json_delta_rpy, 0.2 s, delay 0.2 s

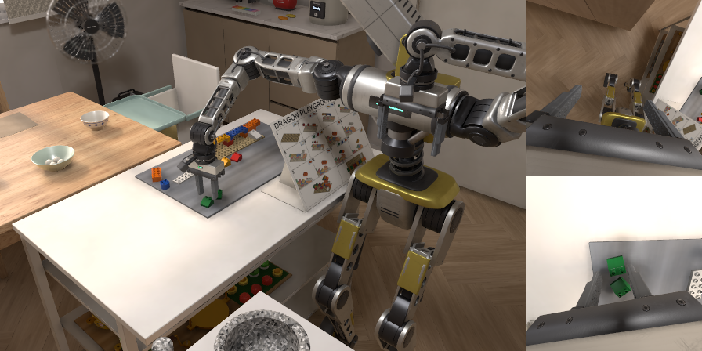R 315 -484 54, 0 0 -100, 19 -98 0, 44. L 309 147 446, 0 0 -100, 0 -100 0, 110. Base. Camera 1193 533 924, -64 -57 -52, -66 75 -1

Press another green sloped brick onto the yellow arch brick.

{"right": {"position": {"x": -0.3, "y": -0.3, "z": -8.9}}}
